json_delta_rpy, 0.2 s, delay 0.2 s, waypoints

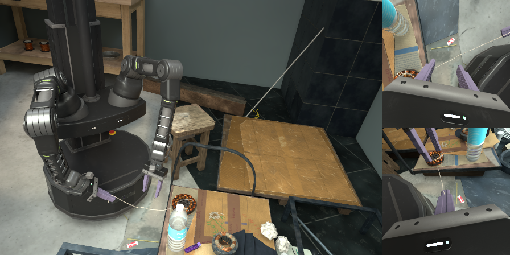R 358 -93 155, 36 68 -65, 88 -47 0, 0. L 425 81 161, 7 -23 -97, -90 -44 4, 60. Camera 1296 -472 1212, -63 56 -54, 62 78 9

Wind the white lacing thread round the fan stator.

{"right": {"position": {"x": 0.0, "y": 0.1, "z": 0.1}, "rotation": {"roll": 0.0, "pitch": -0.2, "yaw": -0.3}}, "left": {"position": {"x": -25.0, "y": -56.6, "z": 5.4}, "rotation": {"roll": -3.7, "pitch": -3.3, "yaw": -15.2}, "grip": 0.63}}
